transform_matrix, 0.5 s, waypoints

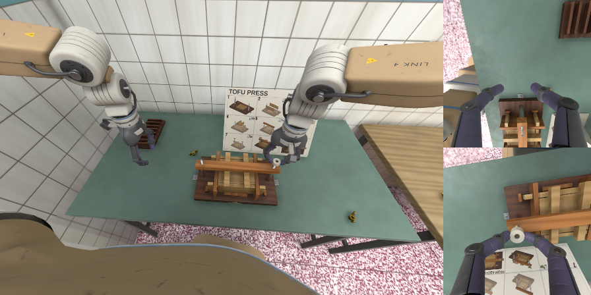R 415 -90 161, 1 0 -100, 0 100 0, 19, tips 0 -18 145, 0 17 145. L 328 333 175, -1 0 -100, 98 18 -1, 46, tips 0 32 145, 0 -31 146. Base. Head 14 52. Camera 93 21 596, 60 15 -79, 25 -97 0
right matrix: -1.000 0.000 0.006 0.415 0.000 1.000 0.002 -0.090 -0.006 0.002 -1.000 0.161; gripper: 0.019; thumb: 0.000 -0.018 0.145; index: 0.000 0.017 0.145
left matrix: -0.181 0.983 -0.007 0.328 0.984 0.181 -0.003 0.333 -0.002 -0.007 -1.000 0.175; gripper: 0.046; thumb: 0.000 0.032 0.145; index: 0.000 -0.031 0.146
base: 0.000 0.000 0.000
head: 0.248 0.900

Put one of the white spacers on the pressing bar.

right matrix: -1.000 0.000 0.004 0.415 0.000 1.000 0.001 -0.090 -0.004 0.001 -1.000 0.149; gripper: 0.004; thumb: 0.000 -0.004 0.140; index: 0.000 -0.002 0.138
left matrix: -0.181 0.983 -0.007 0.329 0.984 0.181 -0.002 0.333 -0.001 -0.007 -1.000 0.175; gripper: 0.047; thumb: 0.000 0.033 0.146
